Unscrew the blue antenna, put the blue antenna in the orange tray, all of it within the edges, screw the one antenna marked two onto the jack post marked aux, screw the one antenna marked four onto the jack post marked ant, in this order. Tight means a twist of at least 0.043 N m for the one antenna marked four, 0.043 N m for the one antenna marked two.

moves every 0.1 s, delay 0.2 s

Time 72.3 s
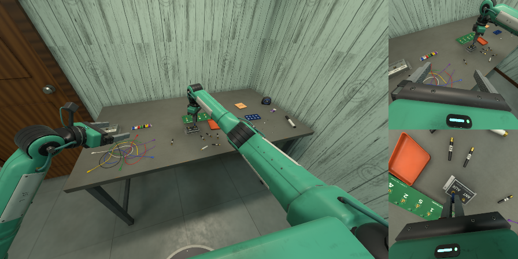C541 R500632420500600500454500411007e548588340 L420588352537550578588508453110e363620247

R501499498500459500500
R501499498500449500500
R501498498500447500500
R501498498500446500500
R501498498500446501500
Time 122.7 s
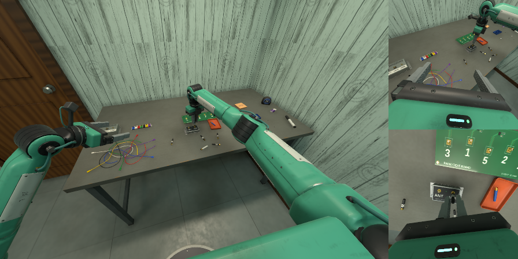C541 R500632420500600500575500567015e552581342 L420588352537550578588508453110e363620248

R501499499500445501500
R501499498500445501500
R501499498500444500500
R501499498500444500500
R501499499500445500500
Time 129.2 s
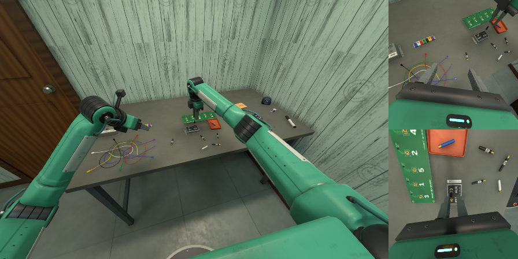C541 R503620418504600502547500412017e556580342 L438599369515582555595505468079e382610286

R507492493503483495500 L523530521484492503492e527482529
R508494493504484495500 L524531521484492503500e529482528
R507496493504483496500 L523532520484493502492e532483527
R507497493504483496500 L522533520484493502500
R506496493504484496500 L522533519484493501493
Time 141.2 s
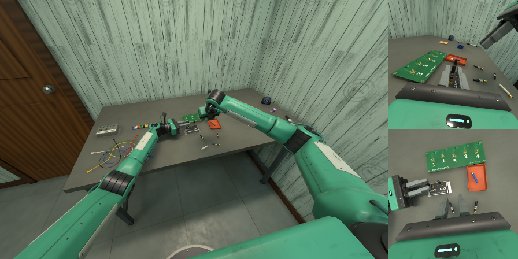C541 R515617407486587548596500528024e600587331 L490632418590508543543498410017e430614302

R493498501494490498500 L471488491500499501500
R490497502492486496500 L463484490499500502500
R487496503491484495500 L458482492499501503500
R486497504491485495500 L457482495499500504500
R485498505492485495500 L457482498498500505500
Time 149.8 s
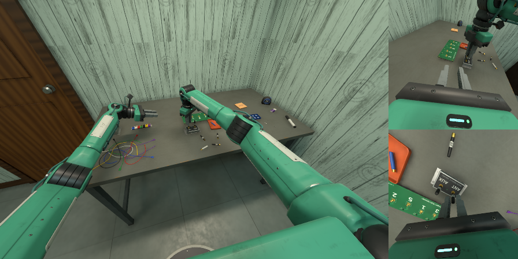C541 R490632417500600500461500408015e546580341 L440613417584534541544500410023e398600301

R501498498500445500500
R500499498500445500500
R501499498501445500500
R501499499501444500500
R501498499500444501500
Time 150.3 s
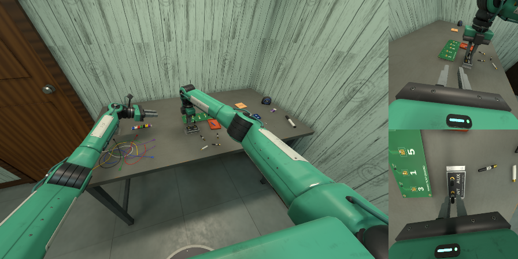C541 R491632417500600500559500420015e547578342 L441613417584534541544500410023e398600301

R500498498500445500500
R500499498500445500500
R501499498500445500500
R501499499500445501500
R501499499500445501500
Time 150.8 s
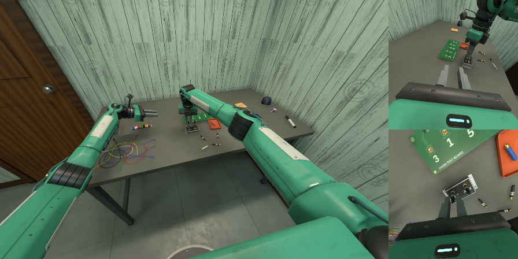C541 R490632417500600500599500511015e547576342 L441613417584534541544500410023e398600301

R501499498500445500500
R501498498501444500500
R501498499501444500500
R501499499500445500500
R500499498500445500500e492501499
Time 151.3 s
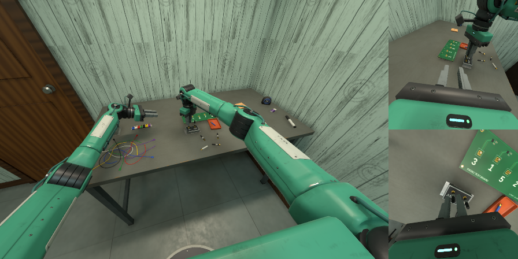C541 R491632417500600500549500587015e548575342 L440613417584534541544500410023e398600301

R500498498500445501500
R501499498500445500500
R501499499500445500500
R501499498500445500500
R501498498500444500500
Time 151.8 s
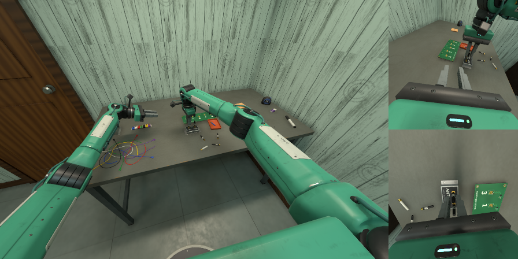C541 R490632417500600500450500587015e548575342 L440614417584534541544500410023e398600301

R501499498500444500500
R501499499500445500500
R501499499500460500500
R500499498500482500500
hold
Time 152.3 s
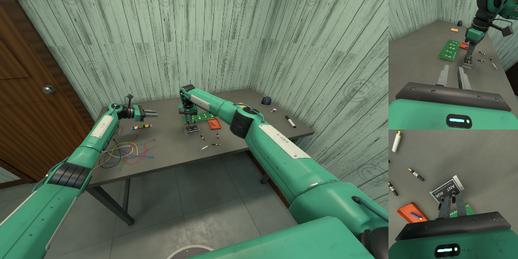C541 R491632417500600500400500503015e548573343 L440614417584534541544500410023e398600301

R501499498
R501499498500500500492
hold
hold
hold
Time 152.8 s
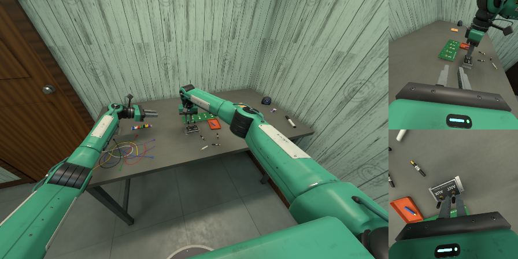C541 R490632417500600500400500495008e548573343 L440614417584534541544500410023e398600301

hold
R502499498500515500497
R502499498500537500500
R502499498500551500500
R502499498500555500500
R502499498500556500500
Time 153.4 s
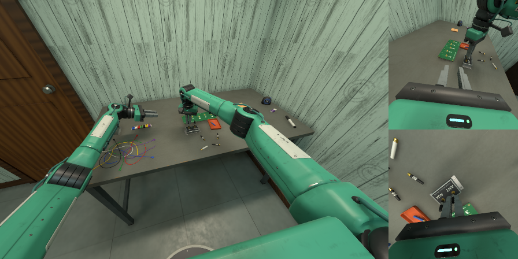C541 R490632417500600500408500540007e548573343 L441614417584534541544500410023e398600301

R502499498500556500500e493505499
R502499498500556500500
R502499498500556500500
R502499498500555500500
R502499498499555499500
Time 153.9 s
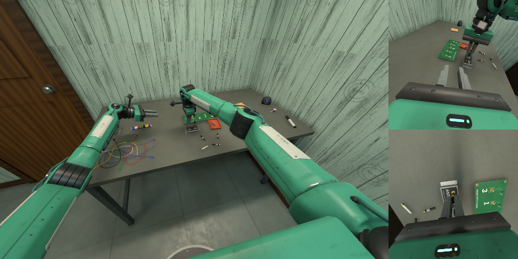C541 R490632417500600500478500598007e548575342 L441614417584534541544500410023e398600301

R502499498499556499500
R502499498500556500500
R502499498500556500500
R502499498500556500500
R502499498500556499500
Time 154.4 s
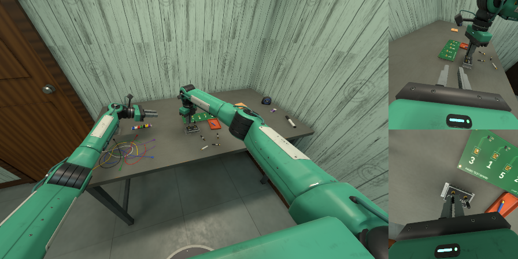C541 R490632417499600500573500568007e548575342 L441614417584534541544500410023e398600301

R502499498500555499500e491505498
R502499498500555500500
R502499498500556500500
R502499498499556500500
R501499498499555500500
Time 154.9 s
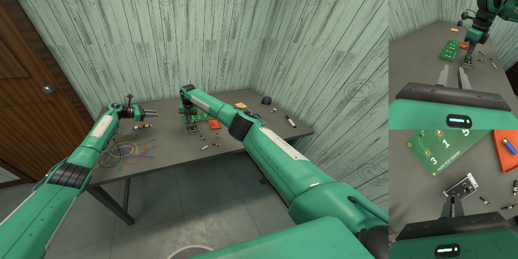C541 R490632417500600500596501471007e548577342 L441613417584534541544500410023e398600301

R501499498500555499500
R501499498500555499500
R502499498500555500500
R502499498500556500500
R502499498500556500500
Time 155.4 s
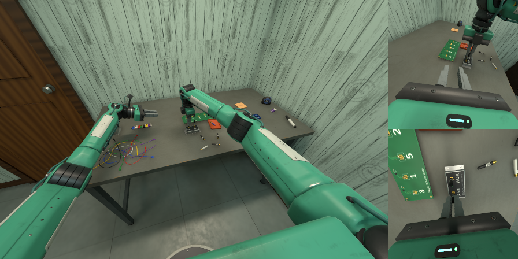C541 R490632417500600500524500403007e547578342 L441613417584534541544500410023e398600301

R501499498500555500500
R501499498500541500500
R501499498500519500500
hold
hold
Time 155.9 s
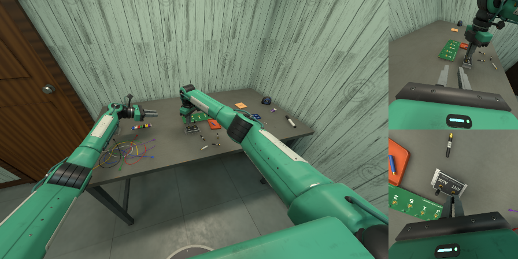C541 R490632417500600500440500420007e547579341 L440613417584534541544500410023e398600301

R502499498500499500508
hold
hold
hold
R500499498500495500500
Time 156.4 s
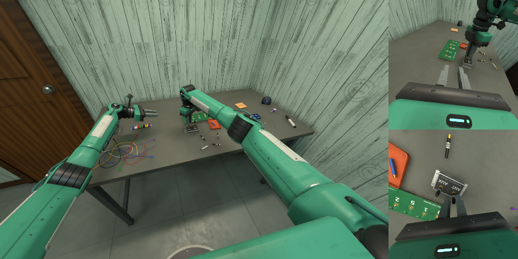C541 R491632417500600500439500421015e547580341 L440613417584534541544500410023e398600301

R500499498500475500500
R500498499500455500500e491498499
R501498499500446500500
R501499498500444500500
R501499499500445500500
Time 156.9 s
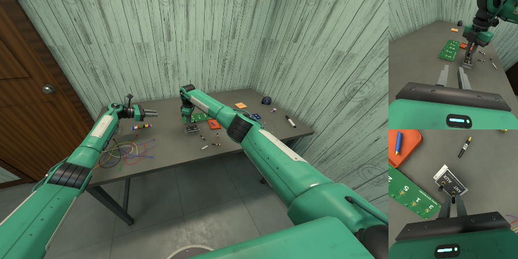C541 R490632417500600500480500402015e546579341 L440613417584534541544500410023e398600301

R501499498500445500500
R501499498501445500500
R501498499501445501500
R500498499500444501500
R500498498500444500500
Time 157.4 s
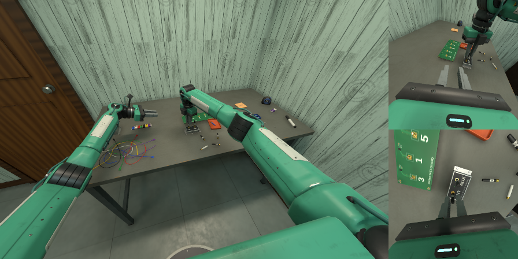C541 R491632417500600500575500434015e547578342 L440613417584534541544500410023e398600301

R501499498500445500500
R501499498500445500500
R501499498500445500500
R501499498500445501500
R501499499500445501500
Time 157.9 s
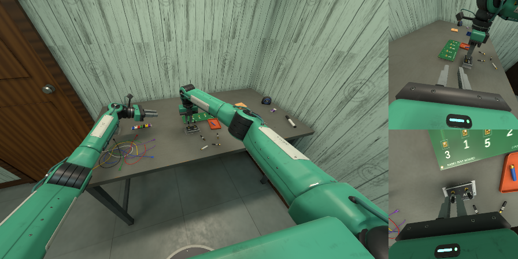C541 R490632417501600500591500541015e547575342 L440613417584534541544500410023e398600301

R501499499501444500500
R500498498501444500500
R501498498500445500500
R501499498500445500500
R501499498500445500500
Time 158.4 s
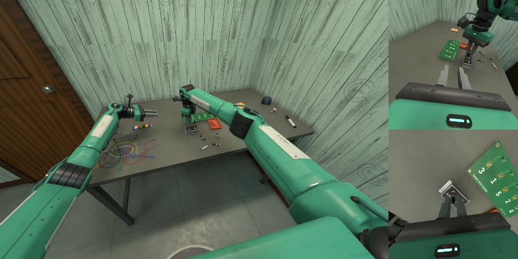C541 R490632417500600500510500599015e548574342 L440613417584534541544500410023e398600301

R501499499500445500500
R501499499500445500500e491502499
R500499498500444500500
R501499498499444500500
R501498499500445500500
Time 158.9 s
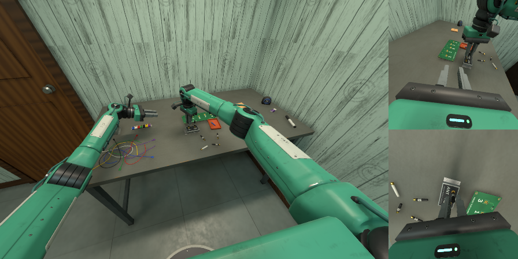C541 R490632417500600500426500567015e548574343 L440613417584534541544500410023e398600301

R501499498500450500500
R501499498500470500500
hold
hold
R501499498500500500492
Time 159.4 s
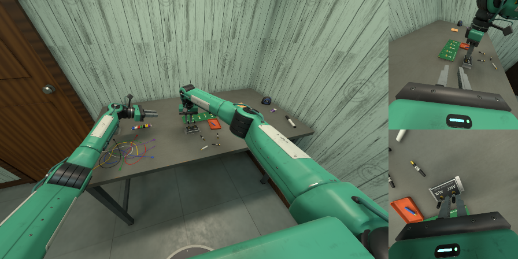C541 R490632417500600500400500495015e548573343 L440614417584534541544500410023e398600301

hold
hold
hold
hold
R501499498500515500497
R501499498500537500500
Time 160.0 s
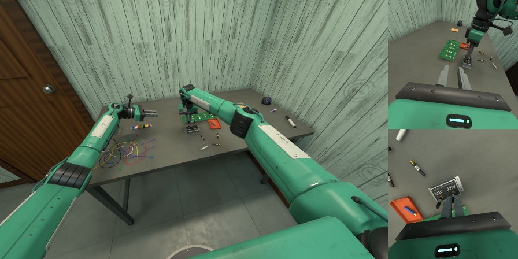C541 R490632417500600500400500495008e548573343 L441613417584534541544500410023e398600301

R501499498500551500500
R501499498500555500500
R501499498500555500500
R502499498500555500500
R502499498500555500500
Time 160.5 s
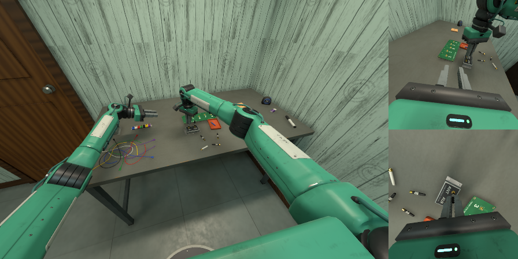C541 R490632417500600500425500566007e547573342 L441614417584534541544500410023e398600301

R502499498500556500500
R502499498500556500500
R502499498500555500500e493505499
R501499498500555499500
R501499498500556499500
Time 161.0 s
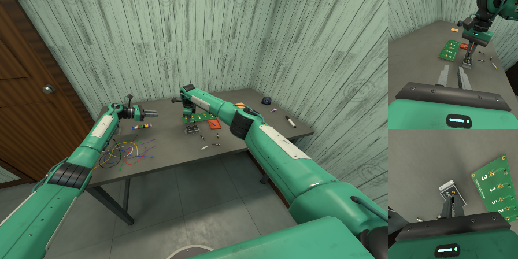C541 R490632417499600500519500598007e548574342 L441613417584534541544500410023e398600301

R502499498500556500500
R502499498500555500500
R502499498500555500500
R501499498500555500500
R501499498500555500500
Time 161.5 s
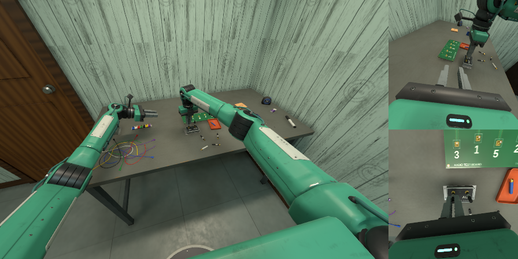C541 R490632417500600500594500533007e548576342 L441614417584534541544500410023e398600301

R501499498499555500500
R502499498499556500500
R502499498500556499500
R502499498500555499500e491505498
R502499498500555500500
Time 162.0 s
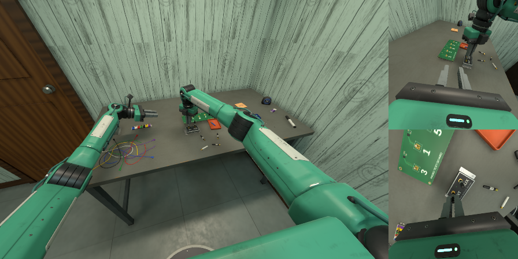C541 R490632417499600500576500435007e547577342 L441614417584534541544500410023e398600301

R501499498500555500500
R501499498500555500500
R501499498499556500500
R502499498499555500500
R502499498500541500500
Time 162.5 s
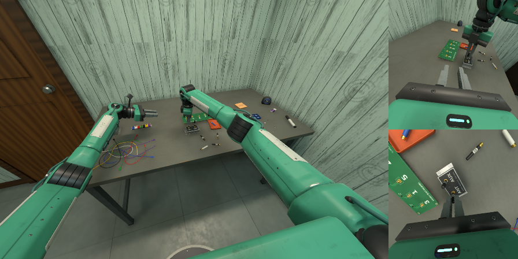C541 R490632417500600500482500402007e547579341 L441613417584534541544500410023e398600301

R502499498500519500500
hold
hold
R502499498500499500508
hold
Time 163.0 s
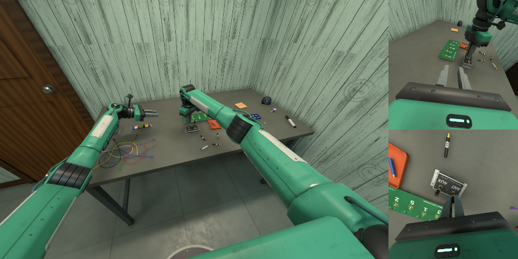C541 R490632417500600500438500421007e546580341 L440613417584534541544500410023e398600301

hold
R500499498
R500499498500494500500
R500499498500475500500
R501498499500455500500
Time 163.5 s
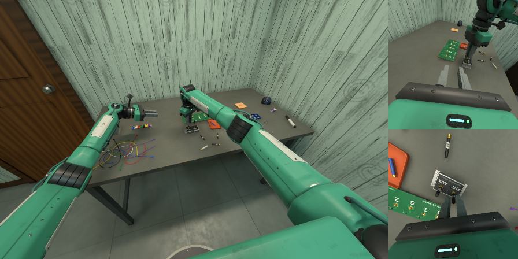C541 R490632417500600500440500420015e546580341 L440613417584534541544500410023e398600301

R501498499500446500500
R501499498501445500500
R501499498500445500500
R501499499500445500500
R500498498500444501500
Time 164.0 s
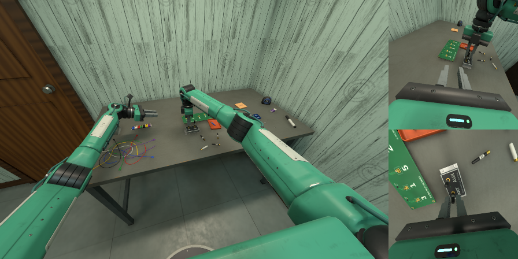C541 R491632417500600500522500402015e547578342 L440613417584534541544500410023e398600301

R501499498500444501500
R501498499500445500500
R500499499501445500500
R500499498501444501500
R501499498500445500500
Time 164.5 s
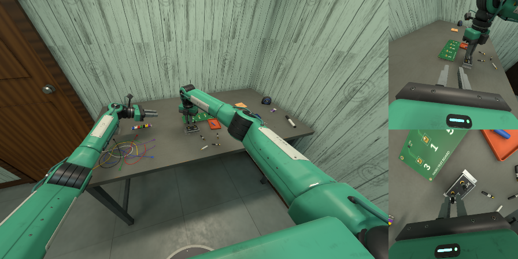C541 R490632417500600500598500480015e547576342 L440613417584534541544500410023e398600301

R501498498500445500500
R500499498500445500500e493501498
R501499499500445500500
R501499498500444500500
R501498498500444501500
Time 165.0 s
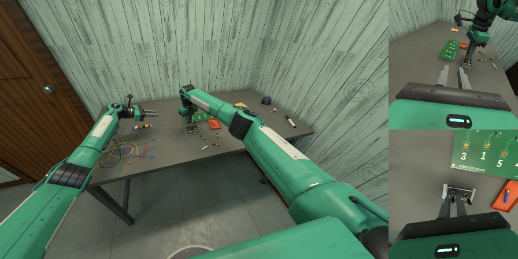C541 R490632417500600500567500574015e547576342 L440613417584534541544500410023e398600301

R501499498500445501500
R501499499500445500500
R501499498500445500500
R500498498500445500500
R501498499500445500500
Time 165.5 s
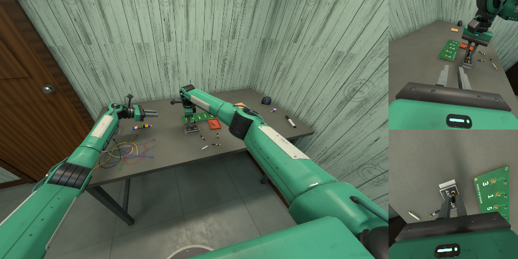C541 R490632417500600500479500598015e547575342 L440613417584534541544500410023e398600301

R501499499500445500500
R501499498500444501500
R501499498500444501500
R501499498500450500500
R501499498500470500500
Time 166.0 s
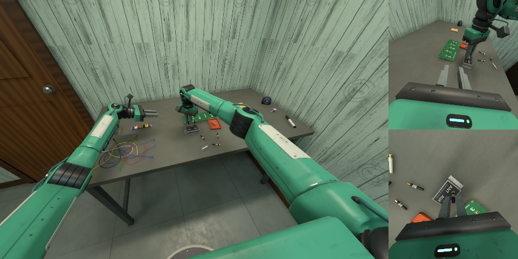C541 R490632417500600500402500521015e548573343 L440613417584534541544500410023e398600301

hold
hold
R501499498500500500492
hold
hold
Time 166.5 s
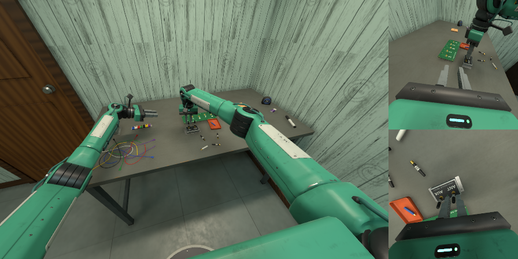C541 R490632417500600500400500495012e548573343 L440613417584534541544500410023e398600301

hold
hold
R501499499500515500497
R501499499500537500500
R501499498501551500500
R501499498501555499500
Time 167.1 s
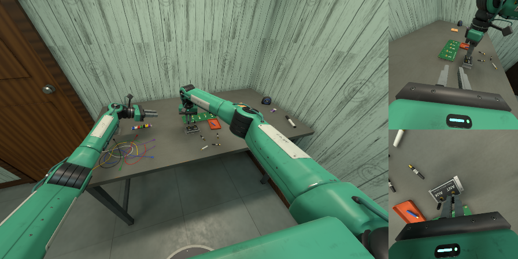C541 R490632417500600499401500511007e548573343 L440613417584534541544500410023e398600301

R501499499500556500500e491505498
R501499498500556500500
R501499498500555500500
R501499498500555500500
R501499498500555500500
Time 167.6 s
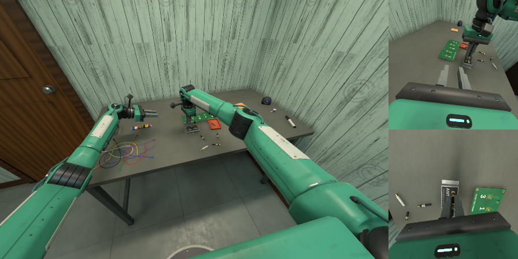C541 R490633417500600500459500591007e547575342 L441614417584534541544500410023e398600301

R502499498500555500500
R502499498500555500500
R501499498500556500500
R501499498500556500500
R501499498500555500500
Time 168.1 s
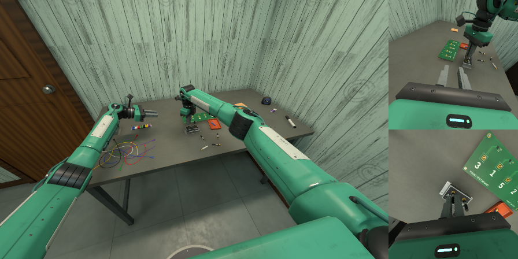C541 R490633417500600500557500582007e548575342 L441614417584534541544500410023e398600301

R501499498500555500500
R501499498500555500500
R501499498500555500500e491505499
R501499498500555500500
R501499498500556500500
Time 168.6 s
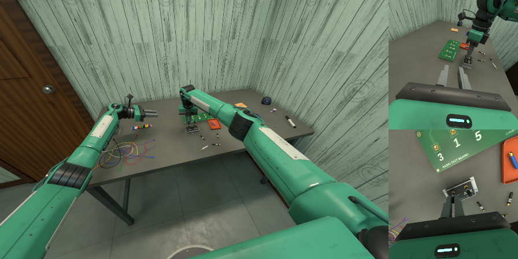C541 R490633417500600500600500492007e548576342 L440614417584534541544500410023e398600301

R501499498499556500500
R501499498499555500500
R501499498500555500500
R501499498500555500500
R501499498500555500500
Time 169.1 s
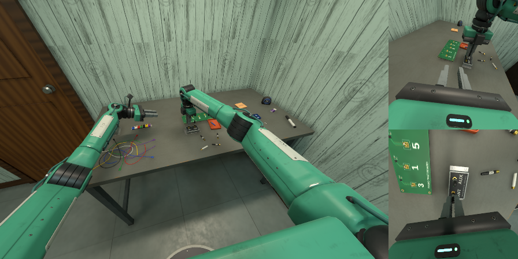C541 R490632417500600500533500406007e547578342 L440613417584534541544500410023e398600301

R501499498500556500500
R501499498500555500500
R501499498499541500500
R501499498500519500500
hold
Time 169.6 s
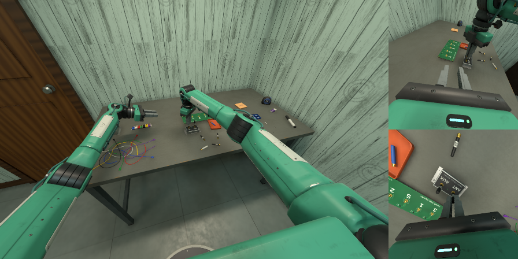C541 R490632417500600500446500416007e546579341 L440613417584534541544500410023e398600301

hold
R501499498499499500508
hold
R501499498500500500500
hold
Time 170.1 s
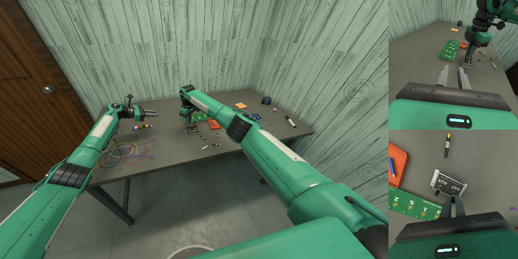C541 R490632417500600500439500421015e546579341 L440613417584534541544500410023e398600301

hold
R501499499500486500500
R501499499500463500500
R501498498501449500500
R501498498501445500500
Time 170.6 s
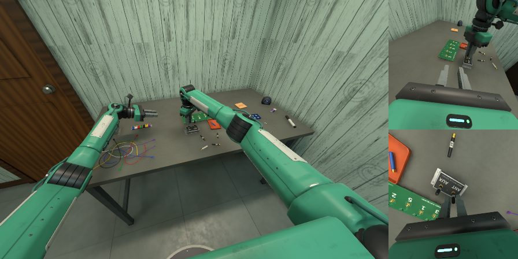C541 R490633417500600500461500408015e546579341 L440613417584534541544500410023e398600301

R501499498500445500500e493499499
R500499498500445500500
R500499498500444500500
R501499499500444500500
R501499499500445501500
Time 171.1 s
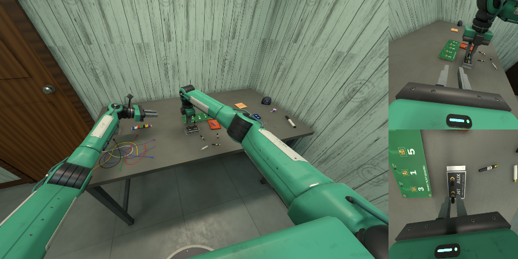C541 R490633417500600500560500420015e547578342 L440614417584534541544500410023e398600301

R501499498500445501500
R501498498500445500500
R501498498501445500500
R500498499500445500500
R501499499500445500500
